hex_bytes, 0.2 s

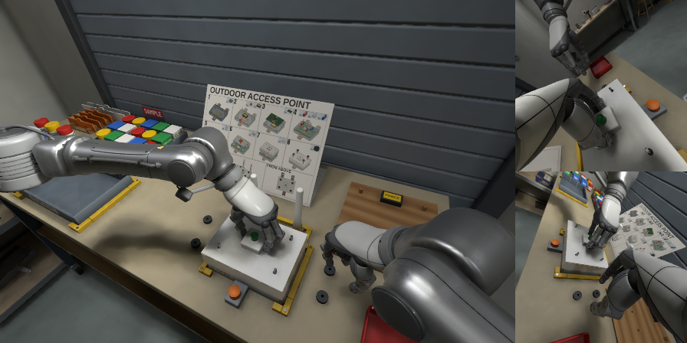R 129 450 234, 1 100 1, -50 0 86, 26, tips 14 22 134, 16 80 136, 7 47 80, -11 43 71. L -29 482 338, 0 100 0, -88 0 47, 45, tips 13 -16 134, 26 -77 136, 7 -78 135, -11 -43 70. Base. Camera 573, -4 64 77, 100 6 0

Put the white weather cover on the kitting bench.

80880880380180581CC0E800800800800800800800800800800800800800800800800800800B708037A27E77F48407F38008377F28007FF7F1800800800
